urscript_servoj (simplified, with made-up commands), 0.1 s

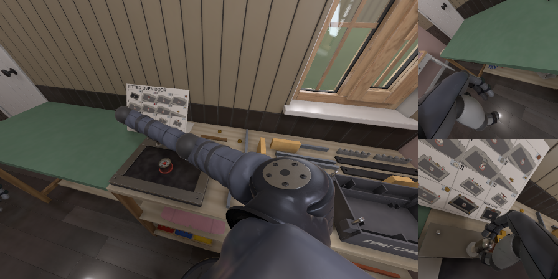R joints 65 13 -36 43 0 -104 93, 695 -331 95, 0 -1 -100, 6 -100 1, 27, tips 11 25 124, 25 67 126, 7 66 125, -10 42 56, -22 42 51. L joints 74 29 -63 61 59 -63 16, 738 207 153, 0 0 -100, -97 22 0, 29, tips 15 -24 125, 24 -69 125, 6 -69 126, -10 -40 66, -21 -39 60. Torso joints 658. Base. Head -51 42. Camera 103 -65 596, 47 -57 -67, -77 -63 0
right: servoj([1.1309, 0.2210, -0.6254, 0.7528, -0.0037, -1.8065, 1.6154])
right: rq_move(183)
right: set_thumb([0.011, 0.025, 0.124])
right: set_index([0.025, 0.067, 0.126])
right: set_middle([0.007, 0.066, 0.125])
right: set_ring([-0.010, 0.042, 0.056])
right: set_little([-0.022, 0.042, 0.051])
left: servoj([1.2952, 0.5077, -1.1075, 1.0702, 1.0350, -1.1058, 0.2771])
left: rq_move(177)
left: set_thumb([0.015, -0.024, 0.125])
left: set_index([0.024, -0.069, 0.125])
left: set_middle([0.006, -0.069, 0.126])
left: set_ring([-0.010, -0.040, 0.066])
left: set_little([-0.021, -0.039, 0.060])
set_torso([0.658])
set_base([0.000, 0.000, 0.0000])
set_head([-0.8858, 0.7350])

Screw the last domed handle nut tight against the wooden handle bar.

right: servoj([1.1318, 0.2200, -0.6253, 0.7503, -0.0019, -1.8067, 1.6133])
right: rq_move(160)
right: set_thumb([0.015, 0.020, 0.124])
right: set_index([0.024, 0.072, 0.126])
right: set_middle([0.007, 0.071, 0.125])
right: set_ring([-0.010, 0.040, 0.063])
right: set_little([-0.021, 0.039, 0.055])
left: rq_move(176)
left: set_ring([-0.010, -0.040, 0.065])
left: set_little([-0.021, -0.039, 0.059])
set_base([0.000, 0.000, -0.0002])
